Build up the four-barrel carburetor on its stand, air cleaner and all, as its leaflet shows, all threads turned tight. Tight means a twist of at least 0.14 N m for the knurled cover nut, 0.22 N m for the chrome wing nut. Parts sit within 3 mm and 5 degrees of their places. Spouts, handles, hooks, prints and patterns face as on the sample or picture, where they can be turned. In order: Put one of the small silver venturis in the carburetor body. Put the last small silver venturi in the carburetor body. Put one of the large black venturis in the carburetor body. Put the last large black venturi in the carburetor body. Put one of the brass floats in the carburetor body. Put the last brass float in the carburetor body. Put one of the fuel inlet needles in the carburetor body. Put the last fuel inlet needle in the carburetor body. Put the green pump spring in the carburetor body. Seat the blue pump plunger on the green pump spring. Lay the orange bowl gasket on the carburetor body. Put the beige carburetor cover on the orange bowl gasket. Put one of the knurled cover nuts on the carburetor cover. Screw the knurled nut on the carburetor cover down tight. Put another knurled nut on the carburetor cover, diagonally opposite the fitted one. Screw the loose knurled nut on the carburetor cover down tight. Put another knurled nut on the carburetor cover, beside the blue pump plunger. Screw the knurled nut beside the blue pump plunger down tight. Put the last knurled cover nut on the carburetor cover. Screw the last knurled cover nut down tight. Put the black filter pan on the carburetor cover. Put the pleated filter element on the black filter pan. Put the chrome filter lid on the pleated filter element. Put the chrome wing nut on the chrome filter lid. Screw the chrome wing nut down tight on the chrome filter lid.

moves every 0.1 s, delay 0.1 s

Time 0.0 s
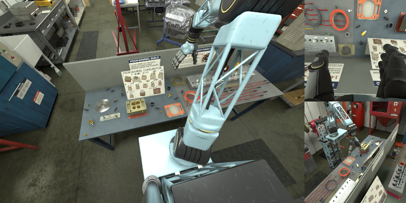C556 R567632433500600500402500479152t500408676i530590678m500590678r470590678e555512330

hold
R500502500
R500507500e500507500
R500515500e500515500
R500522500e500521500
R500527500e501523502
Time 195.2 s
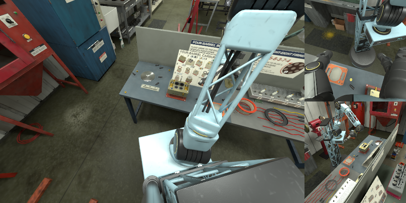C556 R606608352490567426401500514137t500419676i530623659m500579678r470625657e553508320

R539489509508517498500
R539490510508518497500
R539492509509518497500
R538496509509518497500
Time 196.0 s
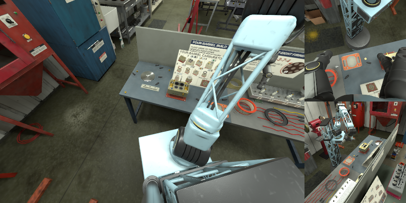C556 R634606360466581453419500558137t500419676i530623659m500579678r470625657e568513327

R517533504507518493500
R509537503507518493500
R504539501507518493500e500500500
R501540499506518493500
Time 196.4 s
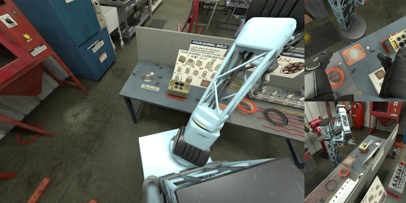C556 R641620362464588470436500577137t500419676i530622659m500579678r470625657e573516329

R498540499505518492500
R497540499505518492500
R497539498505518491500
R497539499505518491500
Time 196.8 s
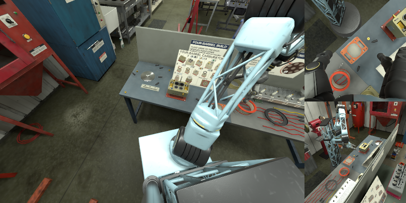C556 R641636362467593485458500591137t500419676i530623659m500579678r470625657e572515329

R497539499504518491500
R497539499503518491500
R497539500502518490500
R497539500502517490500
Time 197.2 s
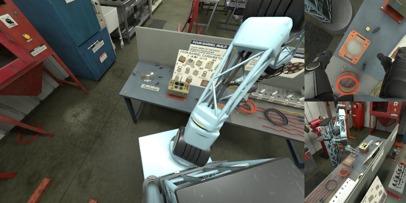C556 R640653362476597497483499598137t500419676i530623659m500579678r470625657e571515329

R497538499501517490500e494505512
R497537499501518491500e493507516
R497534500500518491500e493507516
R497528500499518491500
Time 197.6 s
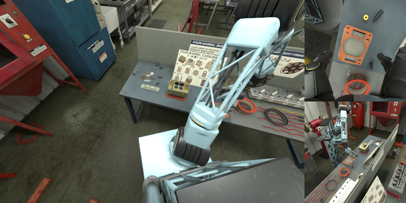C556 R640670362490600502511499599137t500419676i530622659m500579678r470625657e569518336

R498520500499516491500
R498513501499511493500
R498507500499506496500
R500503500
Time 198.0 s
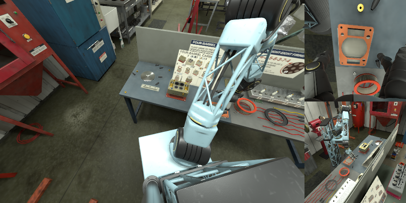C556 R639676362500600501528499596137t500419676i530622659m500579678r470625657e566520340

hold
hold
hold
R501505499
R501511499500501500500
